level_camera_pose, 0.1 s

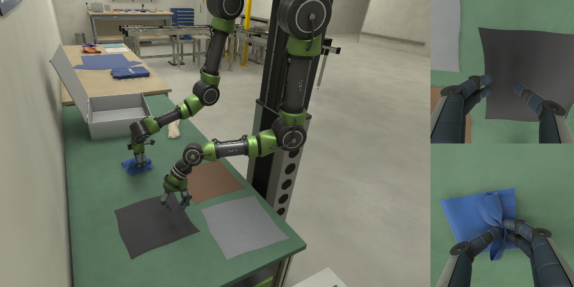R -344 787 1091, 0 100 0, 54 0 -84, 0, tips 0 -8 142, 12 9 145, -12 8 145. L -119 745 768, 0 100 0, -90 0 -44, 34, tips 0 26 145, 12 -25 146, -12 -25 147. Base. Camera 817, 2 51 86, 100 -4 0
R414697523500600500554500416000t500500500i500500500m500500500 L470686442500600500410500456034t500500500i500500500m500500500 B500500500

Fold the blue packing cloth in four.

Rt500513494i500488495m500490496 L470686442500600500410500456035t500501500
